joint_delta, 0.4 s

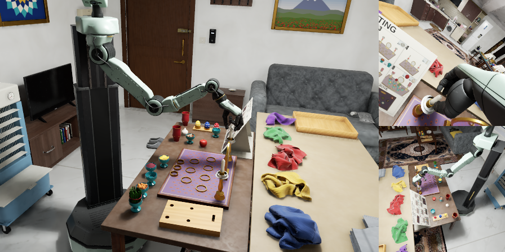R joints -50 43 79 -3 -85 4, 547 574 1006, 0 0 -100, 71 71 0, 28, tips 19 32 149, 31 79 150, 8 80 150, -13 49 74. Torso joints 645. Base. Camera 1737 -414 1642, -79 47 -39, 50 87 5

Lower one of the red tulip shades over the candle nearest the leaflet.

R468492574481431521532t500482500i500519500m500517500r500499506 B500500500
